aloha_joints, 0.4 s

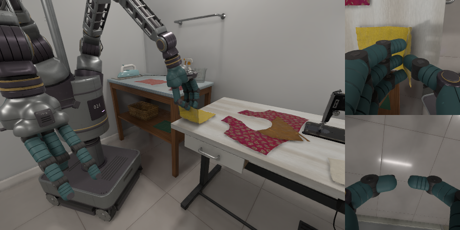R joints 22 24 -19 114 -16 31 -9, 478 -567 181, 0 -1 -100, 96 -28 0, 20, tips 0 -26 208, 37 164 206, 0 23 211, -37 164 206. L joints -44 59 -36 90 -8 31 89, 804 -3 217, 30 17 -94, -45 -84 -30, 0, tips 0 16 232, 37 -5 233, 0 -10 236, -37 0 233. Torso joints 44. Camera 943 -834 514, -25 88 -39, 96 27 -2
[-0.767, 1.037, -0.626, 1.571, -0.138, 0.546, 1.552, 0.00, 0.000, 0.016, 0.232, 0.037, -0.005, 0.233, 0.000, -0.010, 0.236, -0.037, 0.000, 0.233, 0.386, 0.424, -0.328, 1.991, -0.285, 0.534, -0.163, 0.10, 0.000, -0.026, 0.208, 0.037, 0.164, 0.206, 0.000, 0.023, 0.211, -0.037, 0.164, 0.206, 0.044]

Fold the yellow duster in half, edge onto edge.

[-0.436, 0.913, -0.430, 1.446, 0.102, 0.702, 1.167, 0.00, 0.000, 0.004, 0.227, 0.037, -0.004, 0.233, 0.000, -0.001, 0.233, -0.037, 0.000, 0.233, 0.388, 0.422, -0.328, 1.992, -0.284, 0.532, -0.165, 0.10, 0.000, -0.026, 0.208, 0.037, 0.165, 0.206, 0.000, 0.023, 0.211, -0.037, 0.165, 0.206, 0.044]
